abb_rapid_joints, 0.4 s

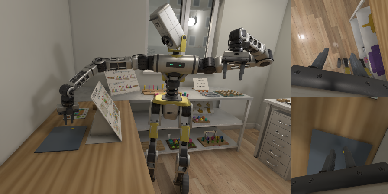R joints 80 76 -110 62 -87 67 -58, 360 -623 54, -11 -13 -99, -72 70 -1, 24. L joints 133 74 -97 129 -73 96 -134, 346 269 384, 34 -6 -94, -17 -99 0, 60. Torso joints 415. Base. Camera 1161 -46 495, -95 -13 -29, -15 99 4
T_ROB_R: MoveAbsJ [79.8,75.6,-109.5,62.1,-87.4,67.4,-57.7], vmax, fine, tool0;
T_ROB_R: g_MoveTo 23.9;
T_ROB_L: MoveAbsJ [133.2,74.4,-96.8,128.8,-73.1,95.5,-134.0], vmax, fine, tool0;
T_ROB_L: g_MoveTo 59.6;
Set_torso [415.4];
Set_base [0.0,0.0,0.0];

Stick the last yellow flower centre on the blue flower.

T_ROB_R: MoveAbsJ [79.6,74.0,-112.2,65.4,-89.4,66.0,-53.9], vmax, fine, tool0;
